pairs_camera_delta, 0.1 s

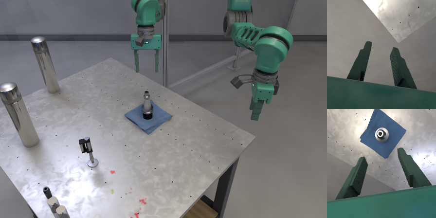R -65 -152 1067, 1 91 42, -100 2 -3, 64. L 291 16 873, 0 77 64, 17 -63 76, 40. Base. Camera 770, 0 -77 -64

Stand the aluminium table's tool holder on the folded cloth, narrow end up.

done
